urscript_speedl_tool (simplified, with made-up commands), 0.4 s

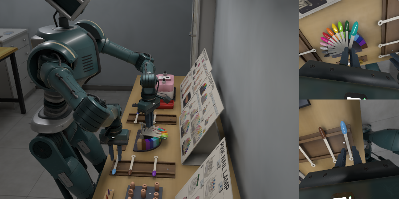R -147 739 1068, 1 100 -1, -100 1 8, 20. L -9 676 1232, 1 100 0, -57 1 -82, 8. Base. Camera 781, 0 41 91, 100 1 0

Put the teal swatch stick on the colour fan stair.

right: speedl(in_tool([0.000, 0.000, 0.000, 0.00, 0.00, 0.00]), a=5)
right: rq_move(209)
left: speedl(in_tool([0.002, 0.000, 0.024, 0.00, 0.00, 0.01]), a=5)
left: rq_move(255)
set_base([0.000, 0.000, 0.000])
